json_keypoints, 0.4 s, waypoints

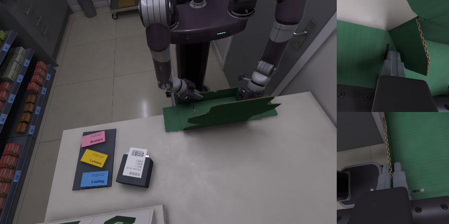R 385 -79 909, 1 72 -70, 100 0 1, 7. L 493 104 888, 35 -32 -88, 0 -94 34, 0. Base. Camera 852 -238 1605, -50 -1 -87, 13 99 -9
{"right": {"points": [383.5, -164.7, 992.4, 371.3, -78.8, 908.4, 398.3, -78.9, 908.7]}, "left": {"points": [451.5, 143.3, 993.4, 493.0, 95.1, 891.2, 493.0, 113.9, 884.3]}, "base": [0.0, 0.0, 0.000]}

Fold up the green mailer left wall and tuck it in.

{"right": {"points": [384.7, -164.0, 989.5, 375.3, -77.8, 905.9, 395.3, -77.9, 906.0]}, "left": {"points": [451.1, 141.6, 993.3, 492.6, 93.1, 891.1, 492.7, 112.3, 884.1]}, "base": [-0.2, -0.1, 0.000]}
